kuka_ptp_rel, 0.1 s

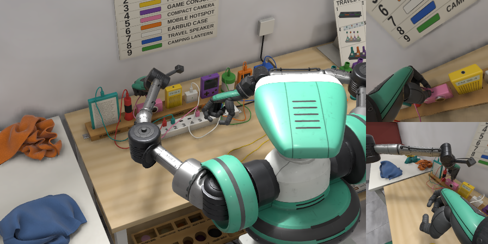R joints 105 47 -93 113 105 -41 33, 441 35 174, -36 44 -82, 77 64 0, 10, tips 18 29 106, 18 65 108, 7 43 74, -10 40 66, -21 39 60. L joints 96 26 -90 59 56 -56 57, 748 157 96, 11 -7 -99, -97 -21 -9, 0, tips 12 -41 124, 16 -57 126, 7 -45 63, -10 -43 56, -22 -42 51. Torso joints 200. Base. Camera -657 651 1324, 67 -31 -67, -41 -91 1

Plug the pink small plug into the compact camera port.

R: PTP_REL {A1 0.05, A2 0.08, A3 -0.01, A4 0.15, A5 -0.07, A6 0.03, A7 0.10}
R: GRIP(10.7)
L: PTP_REL {A1 -0.12, A2 -0.04, A3 -0.01, A4 -0.11, A5 -0.09, A6 0.15, A7 0.02}
